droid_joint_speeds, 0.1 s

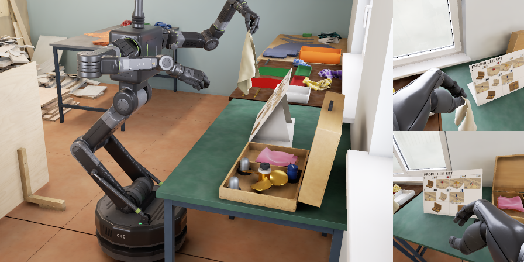R joints 142 87 -141 135 79 -28 68, 393 -192 1042, 6 71 -70, 100 -1 8, 30, tips 15 25 124, 23 70 126, 6 69 125, -10 40 66, -22 39 60. L joints 79 50 -22 90 78 -100 41, 513 309 1214, 2 -51 -86, -100 -5 0, 0, tips 14 -42 125, 24 -50 126, 8 -50 126, -10 -43 56, -22 -42 51. Torso joints 284. Base. Camera 949 -2022 1556, -28 89 -36, 95 30 2

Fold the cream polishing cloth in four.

[0.00, -0.03, 0.00, 0.00, -0.03, 0.01, 0.05, 0.69, 0.000, 0.000, 0.000, 0.000, 0.000, 0.000, 0.000, 0.000, 0.000, 0.000, 0.000, 0.000, 0.000, 0.000, 0.000, -0.01, 0.01, 0.01, -0.02, 0.01, 0.01, -0.02, 1.00, 0.000, 0.000, 0.000, 0.000, 0.000, 0.000, 0.000, 0.000, 0.000, 0.000, 0.000, 0.000, 0.000, 0.000, 0.000, 0.000, -0.007, -0.152, 0.02]
